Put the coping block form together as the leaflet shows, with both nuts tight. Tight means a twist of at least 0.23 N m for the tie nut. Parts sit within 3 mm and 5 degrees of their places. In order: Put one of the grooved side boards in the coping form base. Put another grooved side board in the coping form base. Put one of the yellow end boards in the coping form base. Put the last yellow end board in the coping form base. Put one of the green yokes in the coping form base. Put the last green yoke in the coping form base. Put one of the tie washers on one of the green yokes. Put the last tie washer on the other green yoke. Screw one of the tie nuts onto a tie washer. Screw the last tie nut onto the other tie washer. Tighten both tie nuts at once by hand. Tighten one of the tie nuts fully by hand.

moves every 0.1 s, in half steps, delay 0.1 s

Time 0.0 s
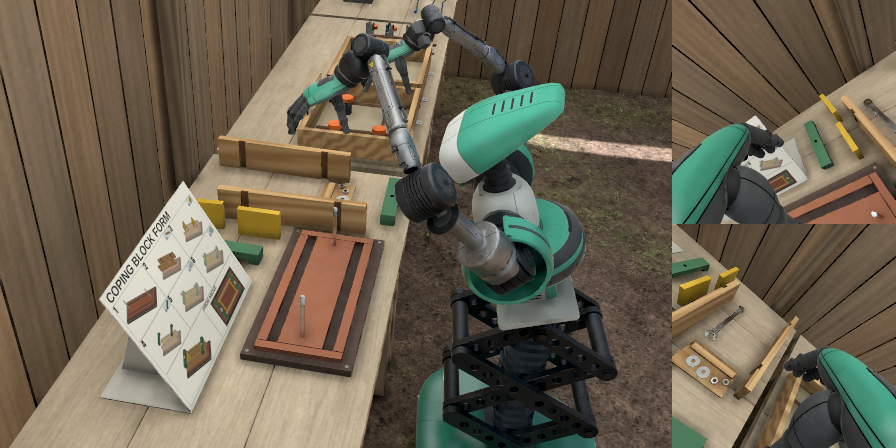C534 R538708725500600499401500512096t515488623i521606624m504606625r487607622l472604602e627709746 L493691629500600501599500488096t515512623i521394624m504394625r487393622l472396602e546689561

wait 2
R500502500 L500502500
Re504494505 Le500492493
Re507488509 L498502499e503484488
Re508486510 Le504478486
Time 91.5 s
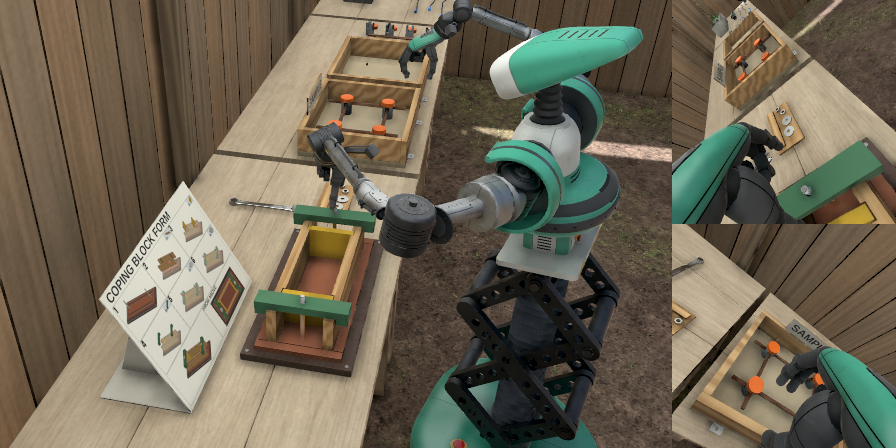C534 R563715769500600500403500523051t514514625i524579626m506580626r490540566l478539560e666693753 L504739638498600499483499402070t515511624i516395624m506456579r490460566l479461560e536695541

Lm500501495
hold
hold
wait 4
L500506519500496500500t500495501i499501500e492492509
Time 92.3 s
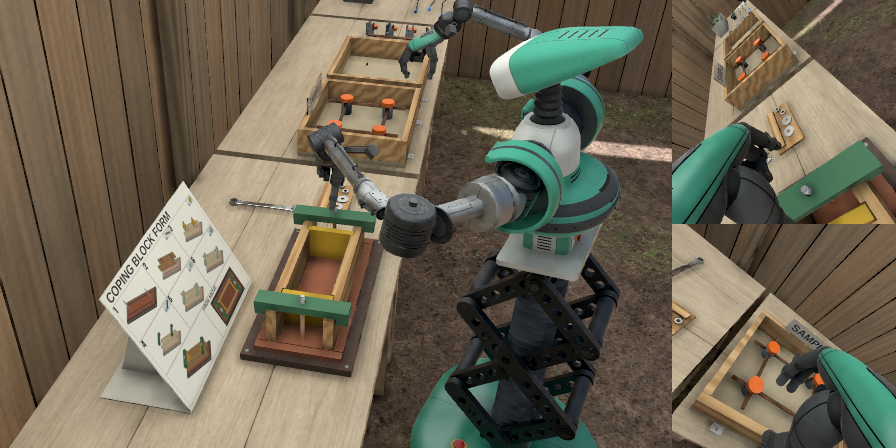C534 R563715769500600500403500523051t514514625i524579626m506580626r490540566l478539560e666693753 L504739638498600499483499402070t515512623i516397625m506457574r490460566l479461560e536695541

L501516540500490500500t500489501i499507501e485490521
L503528565502484501500t500485501i499511501e476490537
L505536585502480501500t500487497i500509500e469490556
L506542602502476501500t500489491e462486575
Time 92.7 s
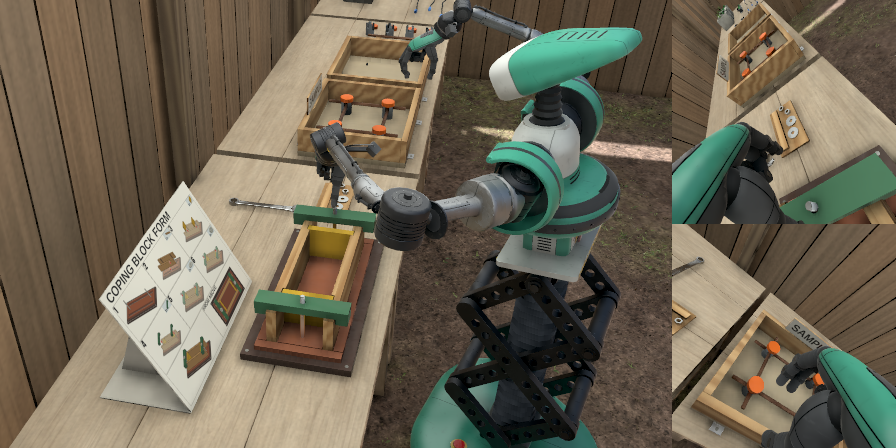C534 R563715769501600500403501523051t514514625i524579626m506580626r490540566l478539560e665694753 L505742646498600499489499401056t515502624i515405627m506457574r490460566l479461560e533693546

L506548614502474501500t500487483i500506491e462486587
L506552618503472499500i500509486e465490598
L506552618503472499500t500496492i501510483
L506554618503472502500t500500499i501506492
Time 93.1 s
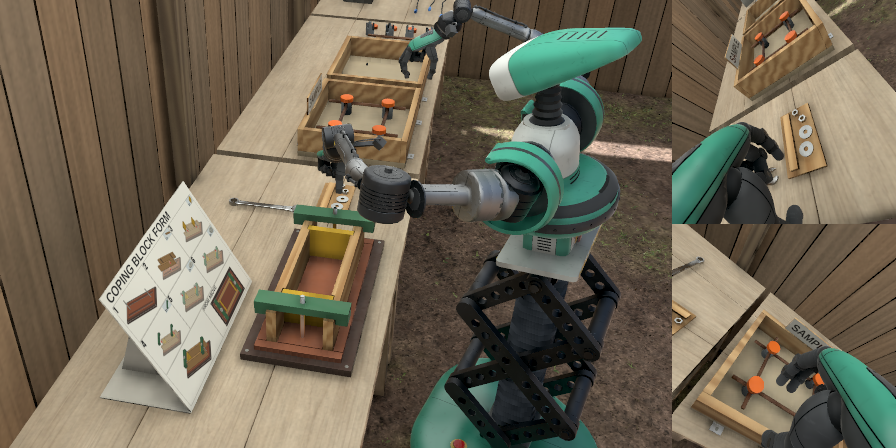C534 R563715769501600500403501523051t514514625i524579626m506580626r490540566l478539560e665694753 L506752669499600500508500400034t516486610i515416619m506457574r490460566l479461560e525691564

L506556614503472502500t500495498i500501502m500500499r500500499l500500499
L506554599503476502500t500499498i500500498m501500500r500500501l501500500e495508605
L504552579503482502500t500499500i500501498r501500500l500499500e501514587
L501544552503488502500t500496500i501507495m500500498r500500498l500499498e504514556
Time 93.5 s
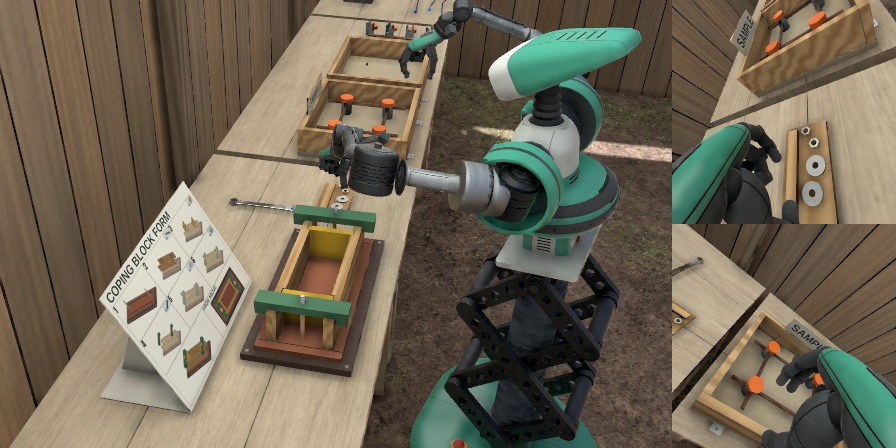C534 R563715769500600500403500523051t514514625i524579626m506580626r490540566l478539560e665694753 L508766695500600501527501404028t516482607i516422611m506457574r490460566l479461559e522692592

L501534526503492502500t500499500i500502498m500500501r499500500l499500500e502516532
L501518510t501497499i500501500m499500500r499500500l500501500
Lt501502499i500498499m500500501r500500501l500500501
L500502500l501500501
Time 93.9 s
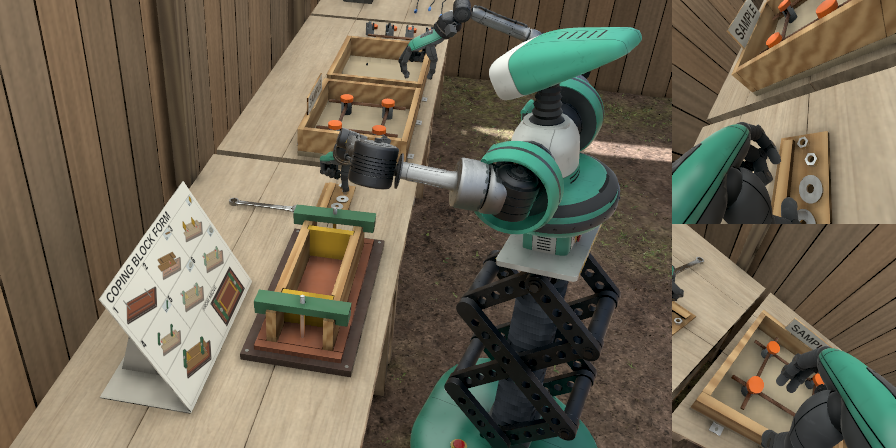C534 R563715769500600500403500523051t514514625i524579626m506580626r490540566l478539560e666694753 L509772700499600502532502405025t516481607i516425608m506457574r489460565l478461559e523695597

Li500500499
L500502500
L503516499
L504532500
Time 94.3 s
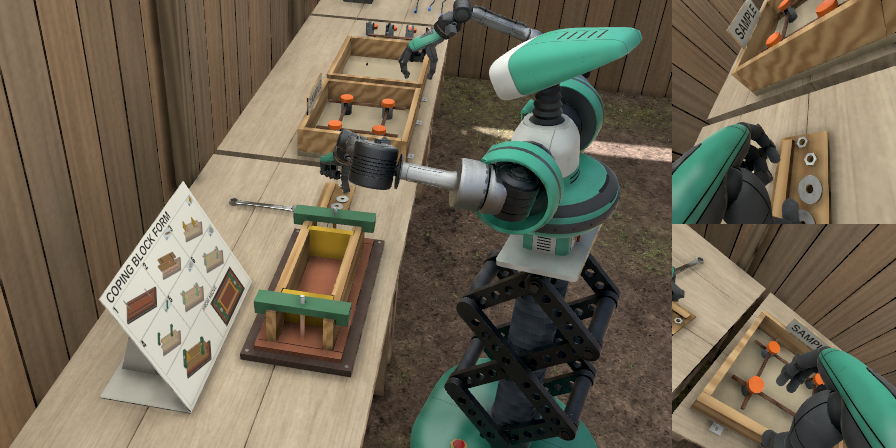C534 R563715769500600500403501523051t514514625i524579626m506580626r490540566l478539560e666694753 L509772700499600502532502405027t517482606i516424607m506457574r490460566l479461560e522695597

L504544500
L502548501
L500540500
L500528500
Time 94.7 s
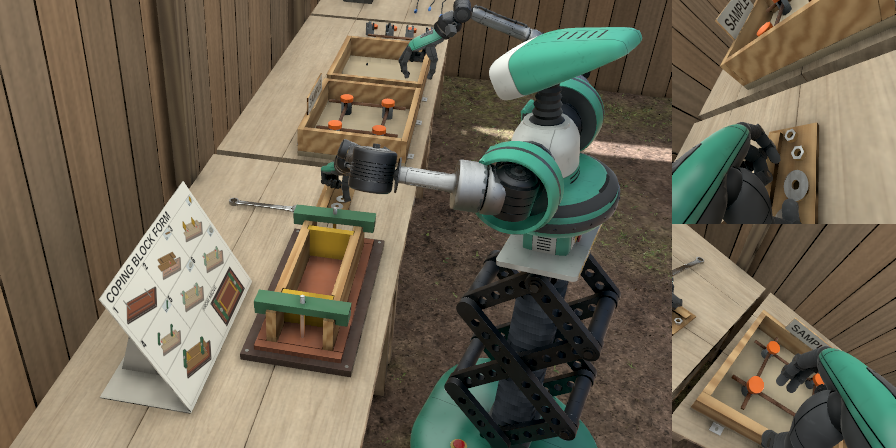C534 R563715769500600500403500523051t514514625i524579626m506580626r490540566l478539560e666694753 L509782700499600502532502405027t517482606i516424607m506457574r490460566l479461560e522701599

L500514500
hold
hold
hold
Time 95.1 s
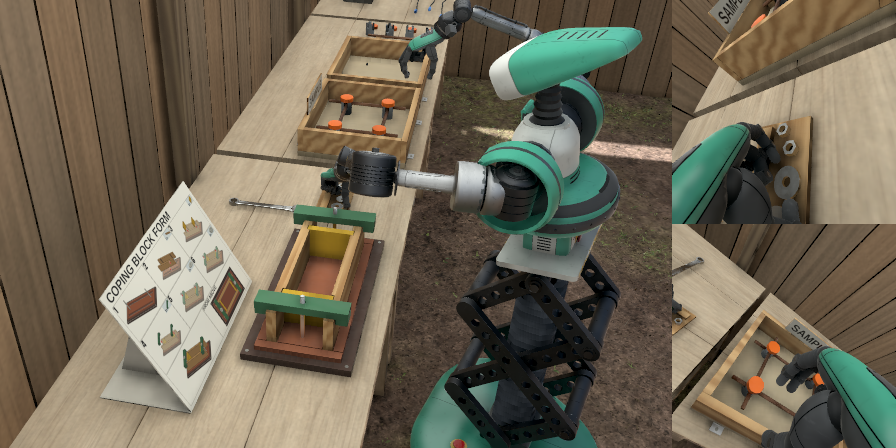C534 R563715769500600500403500523051t514514625i524579626m506580626r490540566l478539560e666694753 L509785700499600502532502405027t516482606i516424607m506457574r490460566l479461560e522702599

Lt500495500i500505500
hold
hold
Li501505500
hold
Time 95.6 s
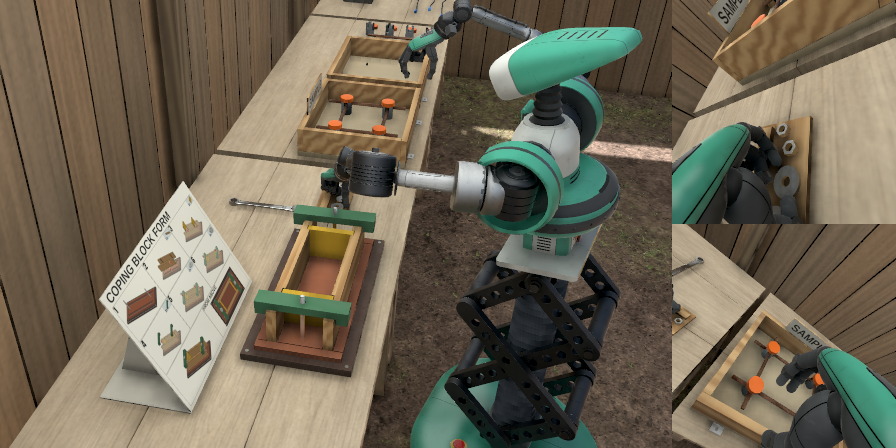C534 R563715769500600500403500523051t514514625i524579626m506580626r490540566l478539560e666694753 L510785700499600502532502405020t516478606i517429607m506457574r490460566l479461560e522702599

Lt501499500i501505500
Lt501497500i500505500
Lt501496500
Lt500499500i500501500
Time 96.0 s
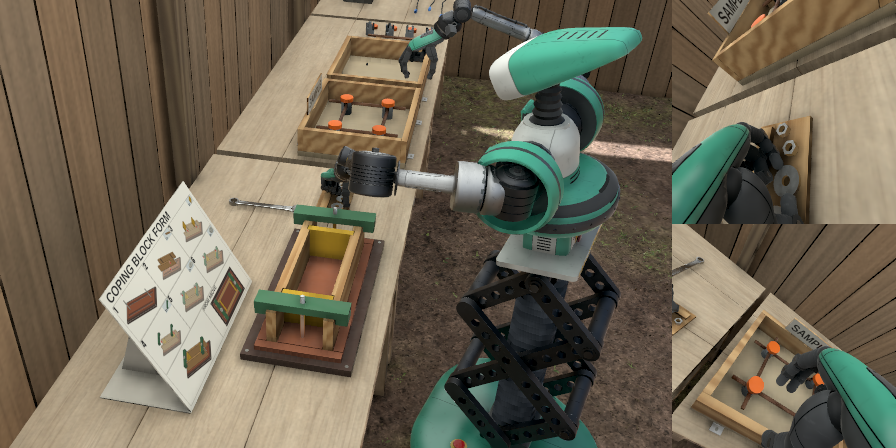C534 R563715769500600500403500523051t514514625i524579626m506580626r490540566l478539560e666694753 L509785700499600502532502405017t517477606i517434608m506457574r490460566l479461560e522702599

Lt500497499i501503499m500500498r500500498l500500498
Li501503498m500500497r500500497
Lt500496499i501505498m500500497l501500497
Lm500500497r500500497l501500497
Lt499497499m500500497r500500497
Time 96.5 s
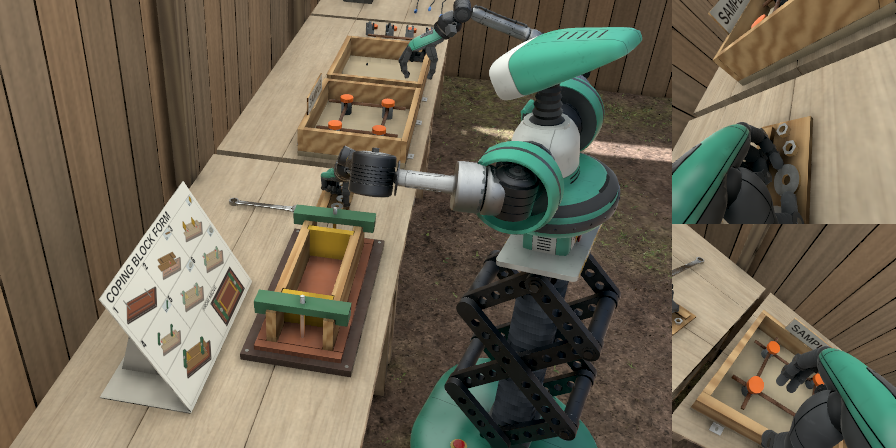C534 R563715769500600500403500523051t514514625i524579626m506580626r490540566l478539560e666694753 L509785700499600502532502405015t518475607i518433608m506457571r490460563l479461557e522702599

L500494500m500500497l500500498e501490503
L500482500m500500497r500500497l500500498
L500468493500502500500
L498454480m500500497r500499498l500499498
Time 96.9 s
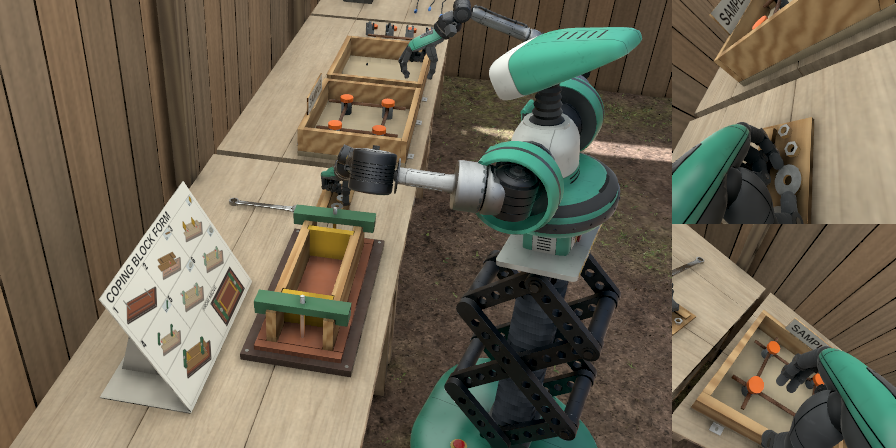C534 R563715769501600500403501523051t514514625i524579626m506580626r490540566l478539560e666694753 L510782700499600502532502405015t517475607i518434608m506457567r490460560l479461554e522699598

L496442460498504499500
L495434439498508499500t501497499i500503500m500499498
L494430421498510499500t501499501i500500502m500500509r500500507l500501506e501464417
L493428412498510499500t501496501i500503502e508464405
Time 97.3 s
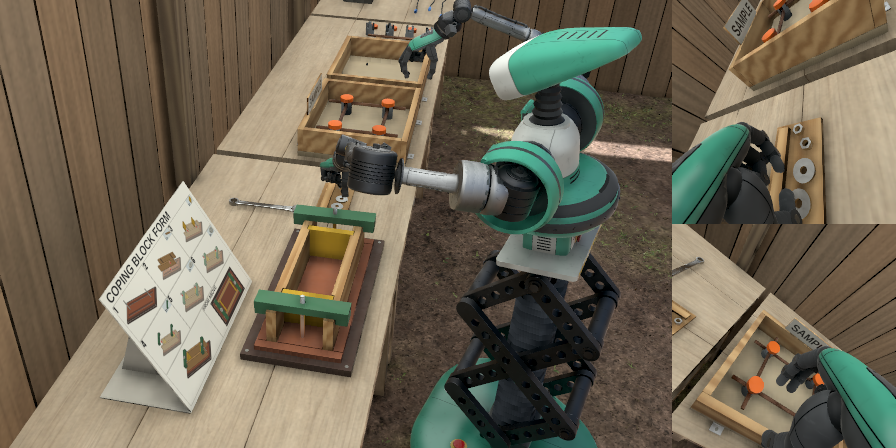C534 R563715769500600500403500523051t514514625i524579626m506580626r490540566l478539560e666694753 L508771692499600502529502404010t517472606i518439606m506456565r490459558l479460553e522694589

L491428406498512499500t500496501i500504501e515474397
L494442421499510497500t500495500i500505500
L497470458t500496500i501505500r500500501
Lt500496500i501505500
